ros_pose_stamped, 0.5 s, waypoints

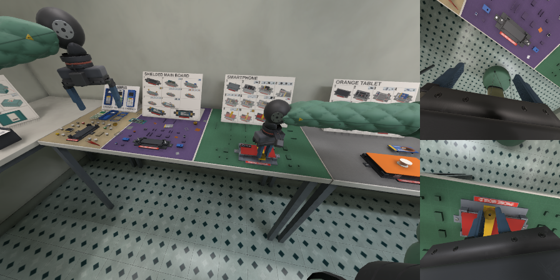R 551 -327 49, 0 0 -100, -4 100 0, 25. L 670 284 278, 0 0 -100, 0 -100 0, 110. Base. Camera 145 -15 485, 78 -14 -61, -17 -98 0
right_pose: {position: {x: 0.5512, y: -0.3273, z: 0.0487}, orientation: {x: -0.020, y: 1.000, z: 0.002, w: 0.000}}
right_gripper: {position: 0.0248}
left_pose: {position: {x: 0.6698, y: 0.2841, z: 0.2781}, orientation: {x: -1.000, y: 0.000, z: 0.001, w: 0.001}}
left_gripper: {position: 0.1100}
base: {forward: 0.0000, left: 0.0000, turn_left: 0.000}

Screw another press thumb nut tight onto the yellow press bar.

right_pose: {position: {x: 0.5512, y: -0.3274, z: 0.0483}, orientation: {x: 0.498, y: 0.867, z: 0.001, w: 0.001}}
right_gripper: {position: 0.0222}
left_pose: {position: {x: 0.6699, y: 0.2840, z: 0.2781}, orientation: {x: -1.000, y: 0.000, z: 0.001, w: 0.001}}
